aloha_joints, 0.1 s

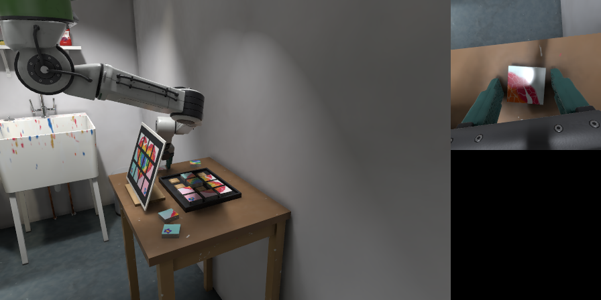R joints 31 73 -111 78 -96 46 -18, 838 186 20, 14 34 -93, 92 -38 0, 69. Torso joints 502. Base. Camera -35 -734 525, 79 52 -32, 55 -84 1
[0.534, 1.271, -1.939, 1.360, -1.680, 0.800, -0.321, 0.74, 0.502, 0.000, 0.000, 0.000]

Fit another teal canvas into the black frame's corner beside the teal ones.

[0.534, 1.270, -1.939, 1.358, -1.680, 0.800, -0.322, 0.31, 0.502, 0.000, 0.000, 0.000]
